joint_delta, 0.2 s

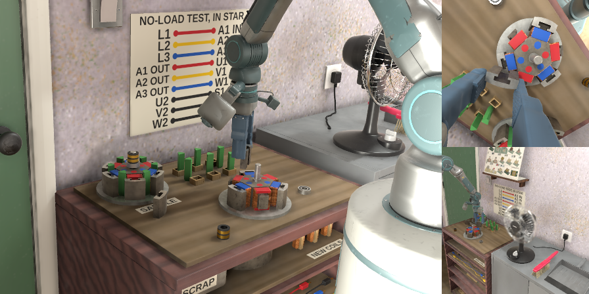R joints 15 38 107 -1 34 -36, 541 -143 125, 0 -1 -100, -36 93 -1, 47. Torso joints 304. Camera -204 929 604, 56 -75 -34, -79 -61 6

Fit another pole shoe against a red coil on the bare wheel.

R456510504510485539490
